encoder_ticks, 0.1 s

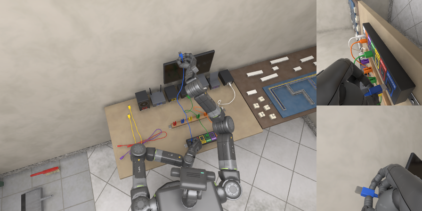R joints 102 14 -42 71 17 -75 126, 701 -116 602, 83 55 -7, 54 -84 -7, 2, tips 18 37 106, 18 63 107, 6 45 62, -10 43 56, -22 41 51. L joints 75 1 -102 113 3 -78 21, 402 -161 73, 83 9 -55, -12 99 -3, 3, tips 17 -34 124, 16 -57 126, 7 -45 63, -10 -43 56, -22 -41 51. Torso joints 249. Base. Camera -35 114 1461, 48 -6 -88, -19 -98 -4
3214,2205,1566,2857,2240,1190,3487,2,18,37,106,18,63,107,6,45,62,-10,43,56,-22,41,51,2907,2061,891,3333,2077,1156,2288,3,17,-34,124,16,-57,126,7,-45,63,-10,-43,56,-22,-41,51,249,0,0,2048

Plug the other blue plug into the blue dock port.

3215,2204,1566,2852,2240,1192,3486,0,19,47,100,20,52,102,6,45,62,-10,43,56,-21,41,52,2907,2061,892,3333,2078,1156,2288,0,20,-56,116,21,-35,116,7,-45,63,-11,-42,56,-21,-41,51,249,0,0,2048
